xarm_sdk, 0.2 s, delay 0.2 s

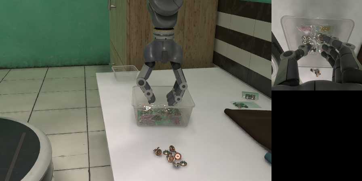R 627 90 366, 0 0 -100, 98 -18 0, 34, tips 0 -30 176, 30 28 178, 0 28 178, -30 28 178. Camera 403 -731 691, 16 93 -34, 99 -17 0
arm.set_servo_cartesian([626.7, 90.2, 365.9, -180.0, 0.0, 79.4])
arm.set_gripper_position(192)
arm.move_thumb(0.0, -30.0, 175.8)
arm.move_index(30.3, 28.2, 178.1)
arm.move_middle(0.0, 27.6, 178.2)
arm.move_ring(-30.3, 28.0, 177.8)

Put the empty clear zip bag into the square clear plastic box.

arm.set_servo_cartesian([626.7, 90.2, 435.4, -179.9, 0.0, 79.4])
arm.set_gripper_position(196)
arm.move_thumb(0.0, -30.9, 175.8)
arm.move_index(30.3, 28.4, 178.0)
arm.move_ring(-30.3, 28.5, 178.0)
